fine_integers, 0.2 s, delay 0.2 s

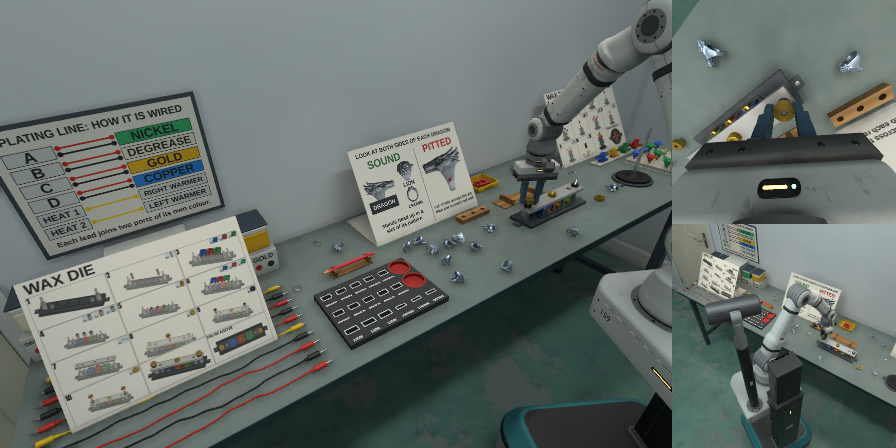R 137 -475 83, 0 0 -100, 100 -10 0, 29. Base. Camera 723 513 670, 1 -85 -53, -100 4 -9
13713,-47450,8330,23219,21080,-7,2887,0,0,0

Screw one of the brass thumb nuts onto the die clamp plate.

13713,-47451,8312,26114,17357,-27,1781,22,-4,4
